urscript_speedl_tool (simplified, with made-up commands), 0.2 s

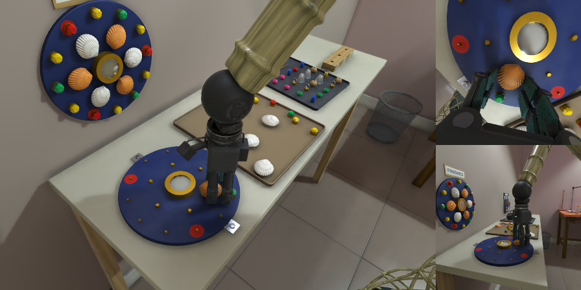R 32 491 391, 0 100 0, -3 0 100, 52. Base. Camera 523, 4 69 73, 100 -6 0

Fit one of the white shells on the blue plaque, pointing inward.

speedl(in_tool([0.000, 0.000, -0.005, 0.00, 0.00, 0.00]), a=5)
rq_move(119)
set_base([0.000, 0.000, 0.00])
